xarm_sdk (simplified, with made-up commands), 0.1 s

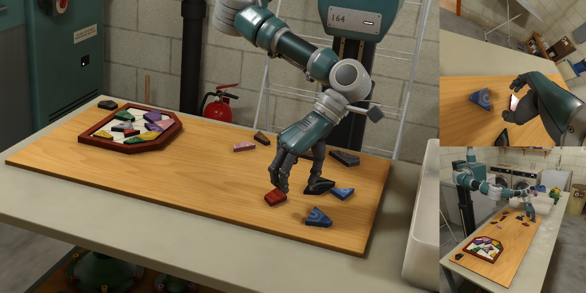R 612 43 73, 0 -1 -100, 78 -63 0, 53, tips 15 12 124, 23 81 125, 6 81 125, -10 41 66, -21 39 60. Base. Camera 1687 277 656, -85 -32 -43, -38 92 7
arm.set_servo_cartesian([612.5, 43.1, 72.7, 179.8, 0.6, 51.1])
arm.set_gripper_position(474)
arm.move_thumb(15.3, 12.5, 124.2)
arm.move_index(23.5, 80.8, 125.1)
arm.move_middle(6.1, 81.1, 125.1)
arm.move_ring(-9.7, 40.5, 65.9)
arm.move_little(-21.4, 39.3, 59.6)
base.move(0.0, 0.0, 0.0)

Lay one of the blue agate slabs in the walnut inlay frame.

arm.set_servo_cartesian([633.5, 82.8, 67.2, 179.2, 0.2, 51.7])
arm.set_gripper_position(475)
arm.move_thumb(15.4, 12.1, 124.2)
arm.move_index(23.4, 81.4, 124.8)
arm.move_middle(6.0, 81.3, 125.1)
arm.move_little(-21.3, 39.3, 59.7)
base.move(-0.1, -0.1, 0.0)
